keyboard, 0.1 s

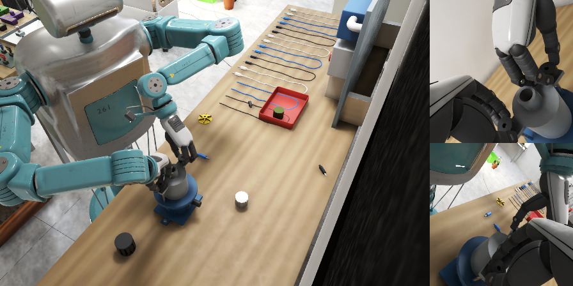R -174 745 546, 0 100 -1, 36 1 93, 18, tips 16 30 124, 21 63 125, 3 63 125. L -120 745 639, -1 100 0, -72 -1 69, 18, tips 15 -30 124, 21 -63 125, 4 -62 125. Camera 920, -2 73 68, 100 3 0

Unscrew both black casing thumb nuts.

R> s1 q11 x15 thumb 0 -2 1 index 0 2 0 L> q10 x15 thumb 0 2 1 index 0 -1 0 middle 0 -1 0
